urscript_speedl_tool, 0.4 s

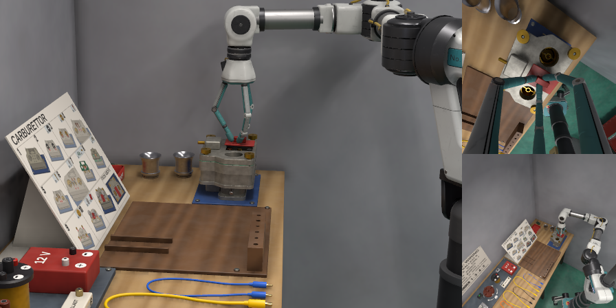R 26 510 1891, 0 100 0, 100 0 -8, 12, tips 0 -12 199, 13 8 199, -8 6 199. Base. Camera 644, 1 28 96, 100 -2 0

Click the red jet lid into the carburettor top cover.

speedl(in_tool([-0.007, -0.002, 0.024, 0.00, -0.05, -0.03]), a=5)
rq_move(255)
set_thumb([0.000, 0.000, 0.000])
set_index([-0.003, 0.003, -0.002])
set_middle([0.000, 0.000, 0.000])
set_base([0.000, 0.000, 0.000])
